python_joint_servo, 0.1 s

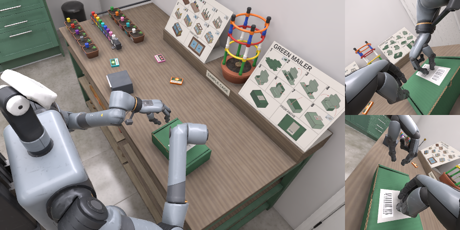R joints 37 28 -32 111 57 -82 -9, 539 -1 890, 0 1 -100, 38 92 1, 9, tips 17 34 123, 25 60 124, 6 59 125, -13 40 67. L joints 6 33 -28 142 6 -76 37, 496 111 941, 33 -14 -93, -91 21 -35, 18, tips 17 -29 124, 25 -64 124, 6 -64 125, -13 -40 66. Torso joints 589. Base. Camera 144 -531 1819, 35 56 -75, 86 -51 2
right.servo_j([0.640, 0.486, -0.566, 1.937, 0.990, -1.427, -0.164])
right.gripper.move(0.009)
right.move_thumb(0.017, 0.034, 0.123)
right.move_index(0.025, 0.060, 0.124)
right.move_middle(0.006, 0.059, 0.125)
right.move_ring(-0.013, 0.040, 0.067)
left.servo_j([0.106, 0.570, -0.490, 2.482, 0.099, -1.327, 0.641])
left.gripper.move(0.018)
left.move_thumb(0.017, -0.029, 0.124)
left.move_index(0.025, -0.064, 0.124)
left.move_middle(0.006, -0.064, 0.125)
left.move_ring(-0.013, -0.040, 0.066)
torso.move(0.589)
base.move(0.000, 0.000, 0.000)

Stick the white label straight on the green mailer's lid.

right.servo_j([0.636, 0.485, -0.569, 1.931, 0.988, -1.422, -0.168])
right.move_thumb(0.017, 0.033, 0.123)
right.move_middle(0.006, 0.059, 0.124)
left.servo_j([0.070, 0.618, -0.219, 2.480, 0.522, -1.324, 0.425])
torso.move(0.588)
